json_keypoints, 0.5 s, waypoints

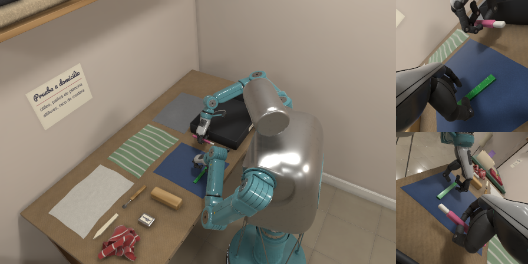R 455 -208 868, 0 0 -100, 20 98 0, 2, tips 18 34 106, 19 57 108, 6 44 65. L 401 -46 829, 0 0 -100, -98 21 0, 17, tips 17 -25 107, 17 -69 108, 6 -44 74. Base. Camera -10 852 2006, 31 -67 -68, -92 -38 -6
{"right": {"points": [455.2, -208.0, 988.0, 452.9, -218.6, 867.9, 457.3, -196.7, 868.0], "thumb": [18.3, 33.6, 106.2], "index": [18.7, 57.5, 108.3], "middle": [6.5, 44.4, 64.6]}, "left": {"points": [401.3, -45.9, 948.6, 383.4, -42.5, 828.5, 419.4, -50.2, 828.6], "thumb": [17.0, -24.7, 107.0], "index": [17.2, -69.4, 108.0], "middle": [6.3, -43.7, 74.0]}, "base": [0.0, 0.0, 0.000]}

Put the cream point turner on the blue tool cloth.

{"right": {"points": [455.1, -208.0, 988.0, 453.1, -217.4, 868.0, 457.0, -197.8, 868.0], "thumb": [18.5, 36.2, 105.0], "index": [19.5, 52.6, 106.0], "middle": [6.5, 44.5, 64.6]}, "left": {"points": [421.0, -19.3, 983.0, 401.7, -15.4, 863.0, 440.4, -23.8, 863.1], "thumb": [17.0, -23.3, 107.0], "index": [17.2, -70.5, 107.9], "middle": [6.3, -43.8, 74.1]}}
